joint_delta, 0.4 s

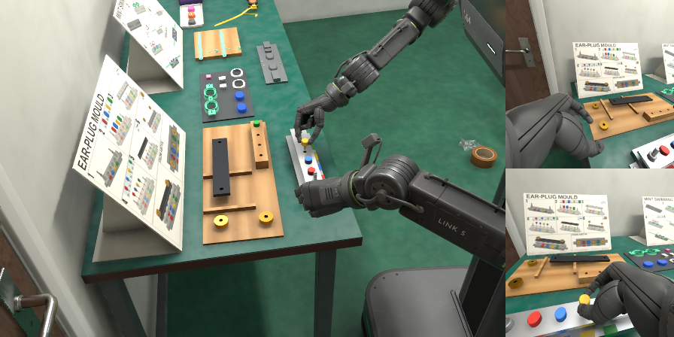R joints -7 45 -38 116 -9 -38 104, 413 -152 77, 26 58 -77, 91 -40 0, 7, tips 13 24 104, 14 50 105, 6 38 52, -9 36 47, -18 35 43. L joints -6 39 -24 124 26 -45 63, 420 111 153, 8 -65 -75, -99 -13 1, 18, tips 12 -18 104, 13 -61 106, 5 -36 62, -9 -34 55, -18 -33 50. Torso joints 852. Base. Camera 494 777 812, 4 -75 -66, -100 1 -7

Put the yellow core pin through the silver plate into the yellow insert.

R497496501490495514503493t502514496i502488495m500500500r500500500l500500500 L500500500500500500500501t500501500i500500500m500500500r500500499l500500500
